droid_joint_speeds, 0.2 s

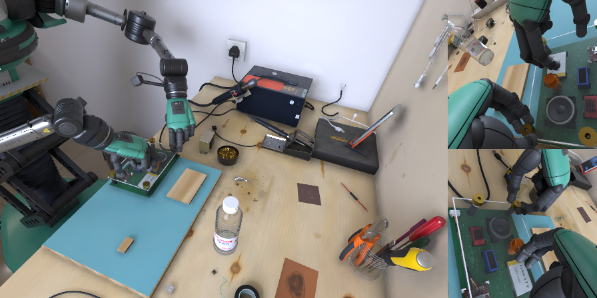R joints 49 24 -43 94 49 -70 -8, 548 -29 61, 1 0 -100, 62 78 0, 50, tips 15 14 124, 24 79 125, 6 79 125, -10 40 66, -21 39 59. L joints 71 41 -70 87 76 -53 -12, 584 105 61, 0 -1 -100, -63 78 0, 8, tips 18 -35 124, 24 -59 125, 6 -56 124, -10 -43 56, -22 -42 51. Torso joints 219. Base. Camera 926 -399 558, -27 72 -64, 91 41 7

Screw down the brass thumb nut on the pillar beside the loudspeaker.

[0.00, 0.00, 0.00, 0.00, 0.00, 0.00, 0.00, 0.47, 0.000, 0.000, 0.000, 0.000, 0.000, 0.000, 0.000, 0.000, 0.000, 0.000, 0.000, 0.000, 0.000, 0.000, 0.000, -0.01, -0.04, 0.06, -0.12, 0.28, -0.06, -0.48, 1.00, 0.001, -0.006, 0.001, -0.002, 0.006, 0.001, -0.003, -0.001, 0.005, 0.000, 0.000, 0.000, 0.000, 0.000, 0.000, 0.000, 0.000, 0.000, 0.00]
